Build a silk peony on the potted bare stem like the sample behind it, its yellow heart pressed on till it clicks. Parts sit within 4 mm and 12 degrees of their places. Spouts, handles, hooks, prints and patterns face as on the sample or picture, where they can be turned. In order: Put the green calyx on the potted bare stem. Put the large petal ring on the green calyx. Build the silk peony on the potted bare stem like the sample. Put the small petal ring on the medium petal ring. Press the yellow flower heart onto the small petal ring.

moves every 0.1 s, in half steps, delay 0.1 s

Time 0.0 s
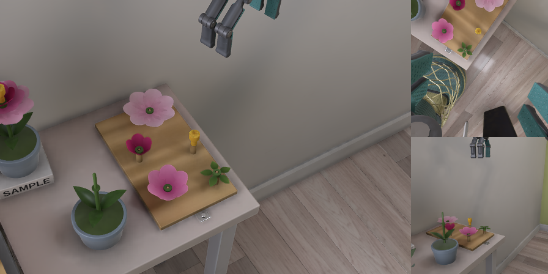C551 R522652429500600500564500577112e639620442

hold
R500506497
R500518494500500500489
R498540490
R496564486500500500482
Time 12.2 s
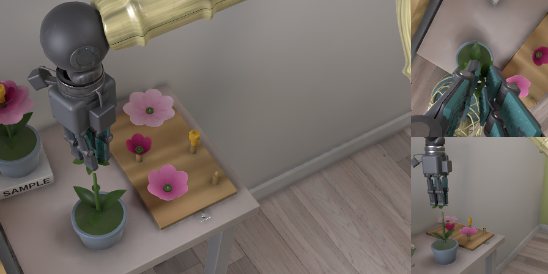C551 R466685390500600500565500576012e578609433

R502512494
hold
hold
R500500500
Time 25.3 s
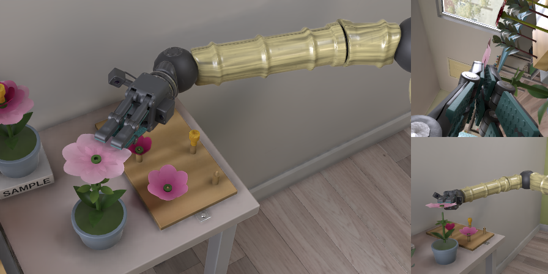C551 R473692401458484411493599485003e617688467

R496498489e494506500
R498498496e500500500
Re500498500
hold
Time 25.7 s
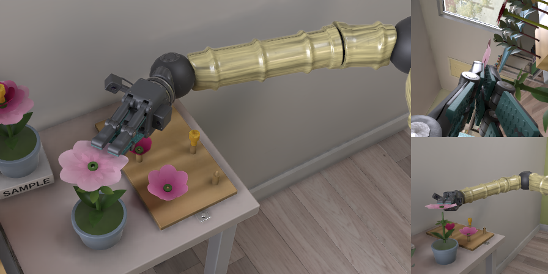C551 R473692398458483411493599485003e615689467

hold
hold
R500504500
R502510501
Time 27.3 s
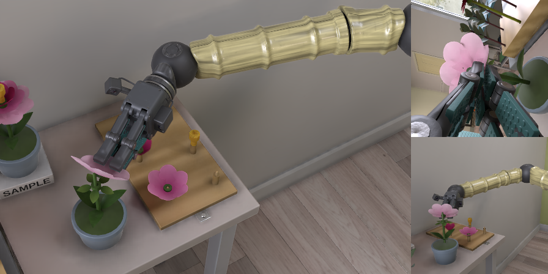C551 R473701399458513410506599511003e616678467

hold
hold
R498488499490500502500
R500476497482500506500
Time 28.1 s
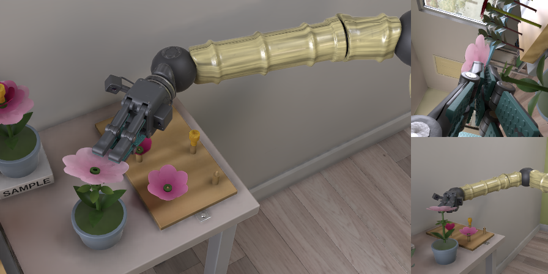C551 R473695399458493410499600493003e616684467

R500486500486500507500
R500494500495500503500
R498498499
hold
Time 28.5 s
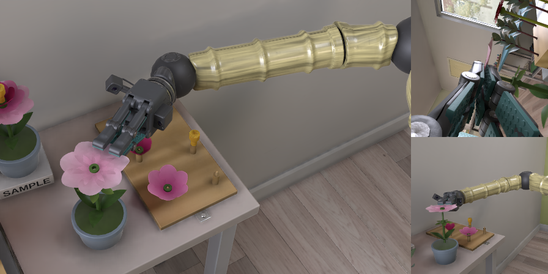C551 R473692399458484410496599485003e616689467

R498500499
R501502498
R500506497
R500506497
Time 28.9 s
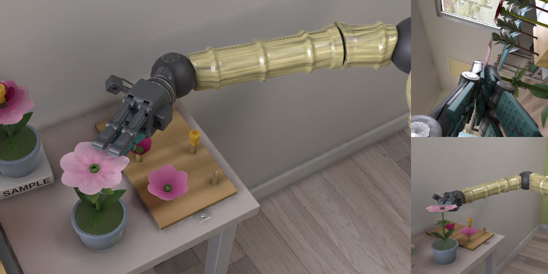C551 R473692399458484410496599485003e616689467

R500506497
hold
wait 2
R498500499
R498502499
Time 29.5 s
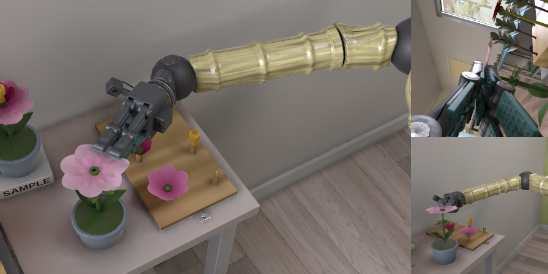C551 R473693398458484410496599485003e616689467

R498506499
R498508499
R498508499
R500508500
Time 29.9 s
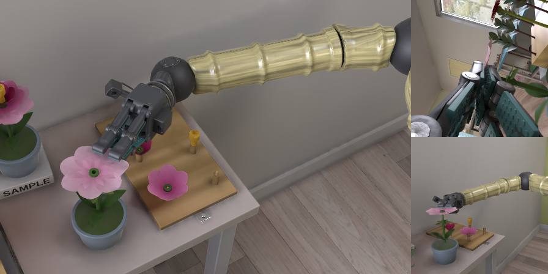C551 R473695398458484410496599485003e615690467

R500508500
R500508500
R498506499
hold
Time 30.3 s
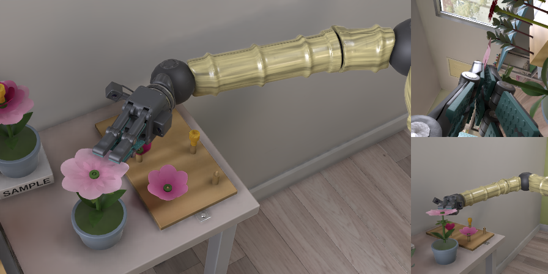C551 R473696399458484410496599485003e615690467

hold
R501500498
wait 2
R498504499
R498510499501500498500
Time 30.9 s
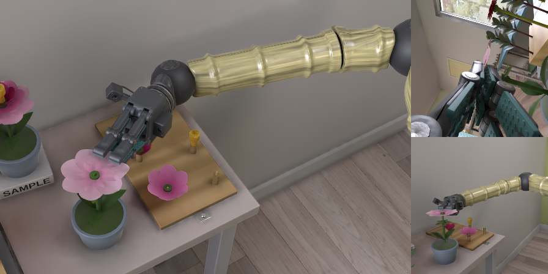C551 R473697398458484410496599485003e615691467

R500514500505500497500
R501512498514500493500
R501508498522500490500
R500504497529500488500
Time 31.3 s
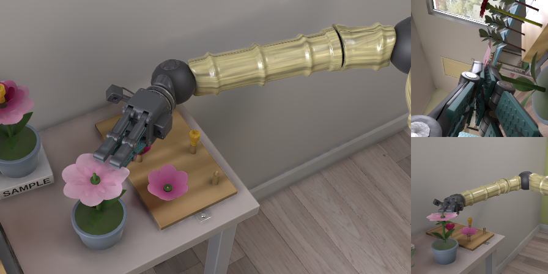C551 R473700398458491410499600491003e615689467

R498504499530500486500
R498504499526500488500
R500502500515500492500
hold
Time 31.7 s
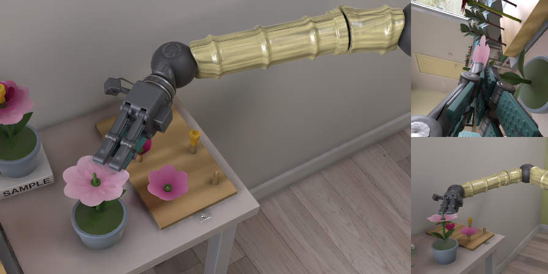C551 R473700398458511410507599509003e616678467

R500500500501500498500
hold
R500500500500500500510
R498498499500500500503
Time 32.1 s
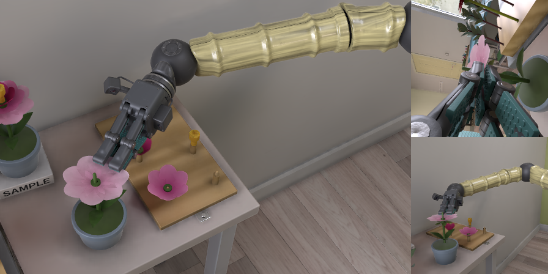C551 R473700398458514410509599511003e615676466

R500496497500500500510
hold
R501496498
R502496507
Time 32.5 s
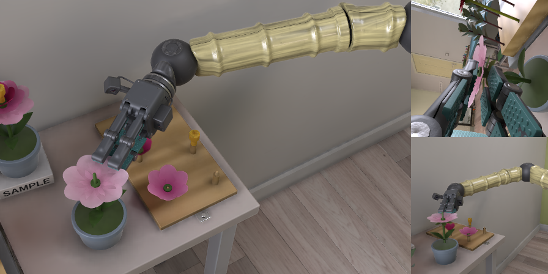C551 R473700398458513410508599511016e616676466

R507496514
R512494526
R515494534
R515494531
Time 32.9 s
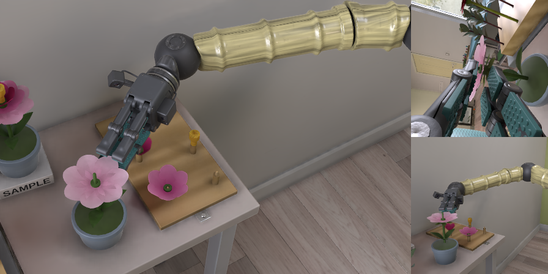C551 R475699402458513410508599511016e618676466

R510496519
R505498507
hold
hold
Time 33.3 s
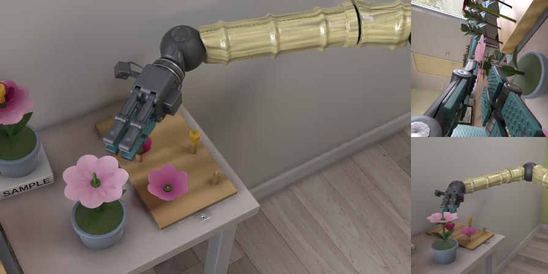C551 R477698406458513410508599511016e620676466

R507506498505500497500
R515512497514500493500e515488497
R522514495523500488500
R522516495529502485500
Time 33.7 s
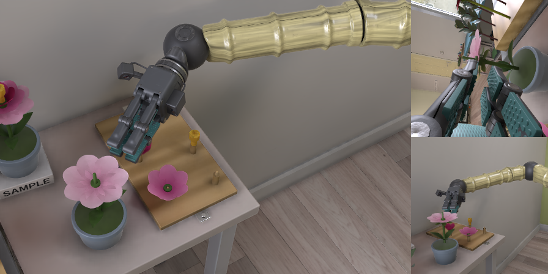C551 R479700406458520411512598517016e622675466

R520516496533502483500
R517516496533500483500
R515514497534500485500
R515514497534500485503
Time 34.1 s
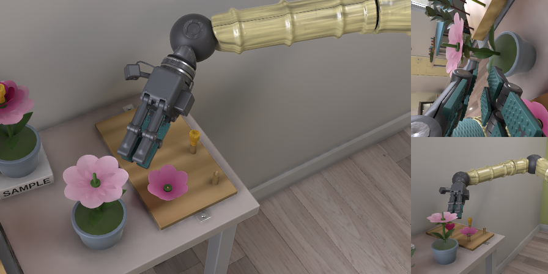C551 R483703405461542418521591536016e625665464

R515512497533500483500
R514512499533500483509e489444485
R514512499534500482500e487442484
R514512499534500482518
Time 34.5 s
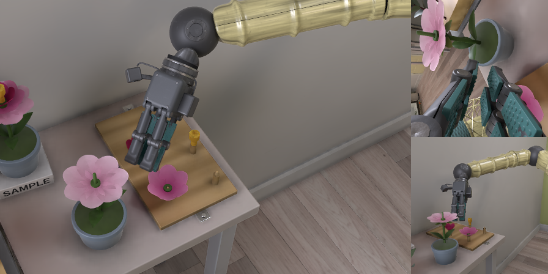C551 R486706405467564431531577556016e624653461

R513512498534500485500
R514514499534500485516
R514512499533500483500
R514512499533500483515
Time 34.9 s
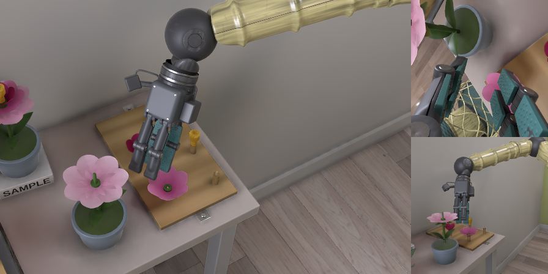C551 R490710405476584452540553574045e620639456

R514514499533500483500e469436468
R514514499533500483516e465438467
R514516499533500483500e460436463
R514518499534500485516e456434459
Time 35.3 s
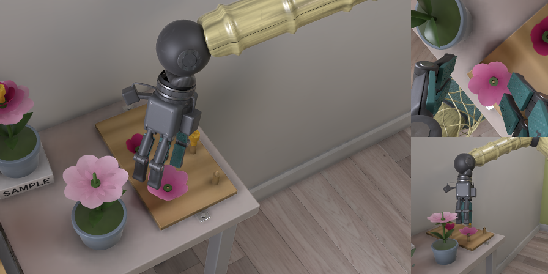C551 R493713405487596473545530584071e614626450

R514520499534500485500e451438455
R514522499531502485506e448444456
R511524499523502488500e458462469
R507522498514500493500
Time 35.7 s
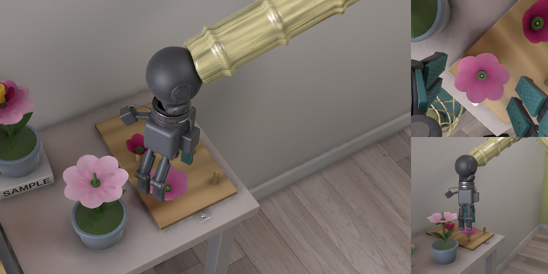C551 R496718405498600497548504588087e604613441

R506516500
hold
hold
R498498499
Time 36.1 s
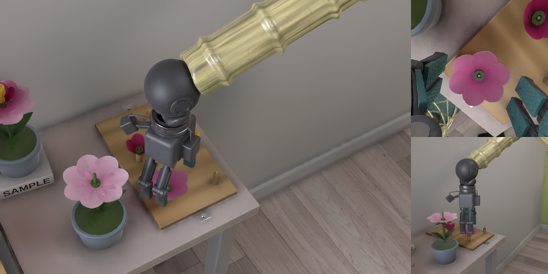C551 R497720405500600500548500588088e600610439

R498500499
R498508499
R498516499
R497528500
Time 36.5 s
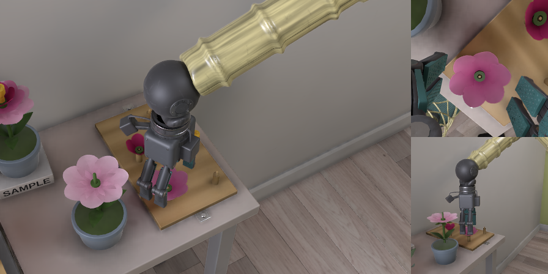C551 R497721405500600500548500588088e600611439

R497532500500500500493
R500528500
R501518498500500500488
R501506498
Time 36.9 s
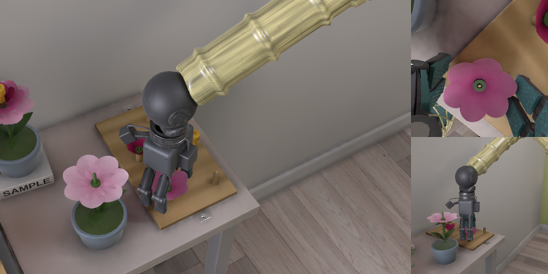C551 R496727405500600500548500588078e597612439

R500494500500500500492e505504504
R500488500
R500488500500500500492
R498488499
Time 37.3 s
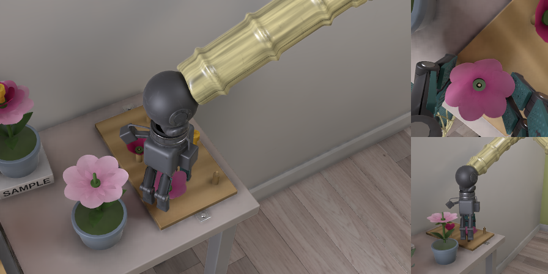C551 R496726405500600500548500588064e597612440

R498488499500500500490
R500490500
R500490500500500500488
R500492500
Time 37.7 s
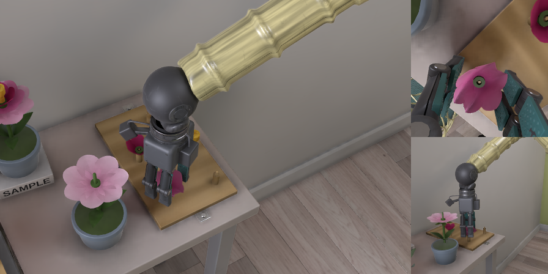C551 R496724405500600500548500588047e598611439

R498494499
R498494499
R500492500
R501486498
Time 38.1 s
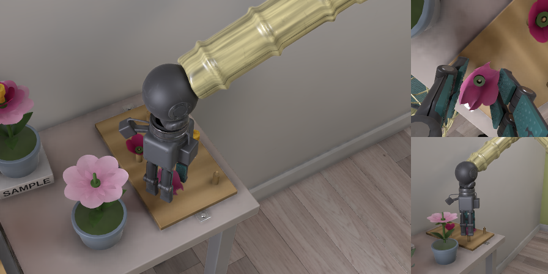C551 R496723405500600500548500588040e598611439

R501480498
R498478499e510500501
R498482499
R500490500
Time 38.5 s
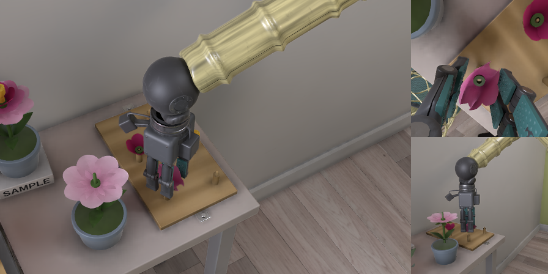C551 R496719405500600500548500588040e600610439

hold
hold
hold
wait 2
R500488500
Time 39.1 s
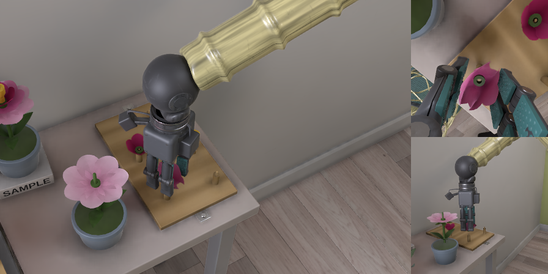C551 R496718405500600500548500588040e601610439

R498474499
R494448495
R487426491e512480484
R478410486e505476478
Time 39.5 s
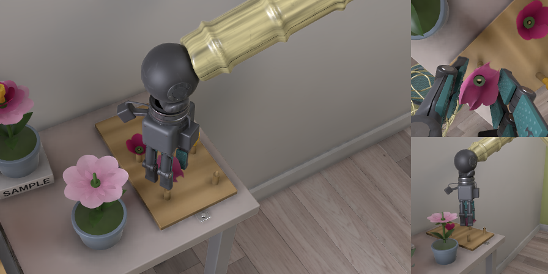C551 R495710405500600500548500588040e602608437

R469406481e494472474
R456408478e478470470
R445420481e463474473
R425448489e439482476
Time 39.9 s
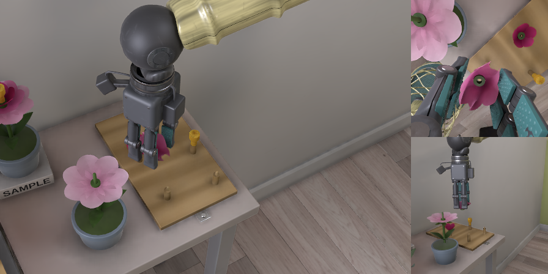C551 R488690401500600500548500588040e601602432

R407474494e419492478
R405492497e413500481
R415496498e424504484
R439498500
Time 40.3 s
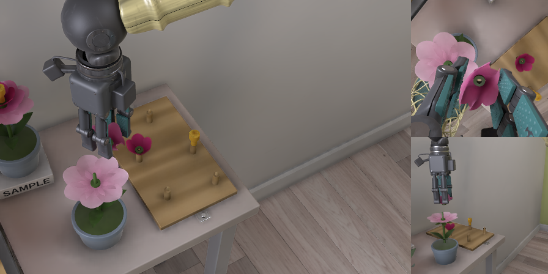C551 R471685400500600500548500588040e586600427

R462500501
R483500501
hold
hold
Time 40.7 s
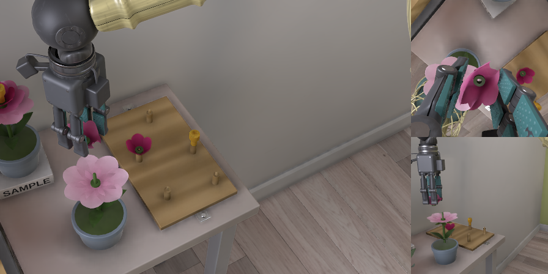C551 R462685400500600500548500588040e577601425

hold
hold
R500500500
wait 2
R505500491
R508500481
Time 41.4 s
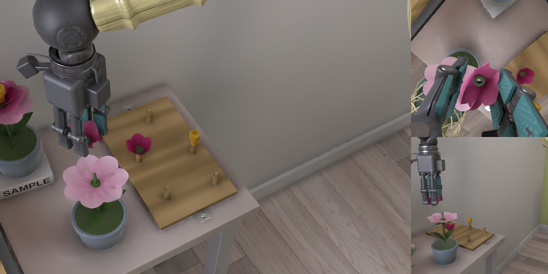C551 R462685400500600500548500588040e577601425

R514500462
R519500448e505488488
R519502450
R513506464
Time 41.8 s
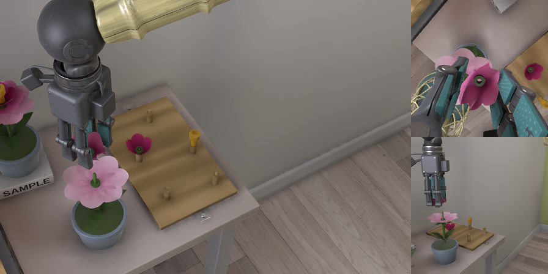C551 R465685393500600500548500588040e579598423

R507512480
R502514491
R501514498
R500516500
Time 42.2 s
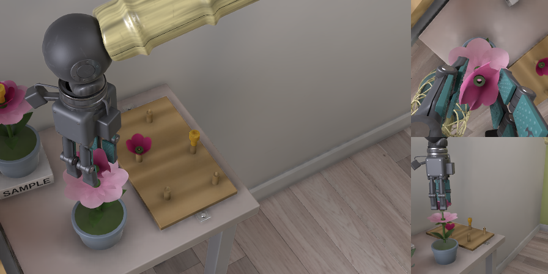C551 R467687388500600500548500588040e578597422

R500520500
R500522500
R500522500e493510508
R500520500
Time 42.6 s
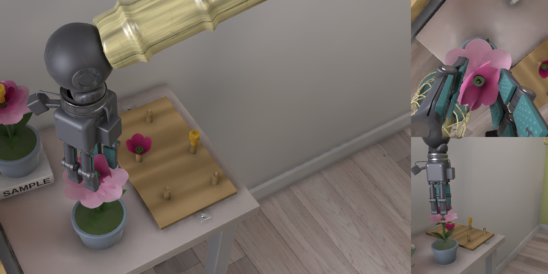C551 R467691388500600500548500588040e577598422

hold
hold
hold
hold
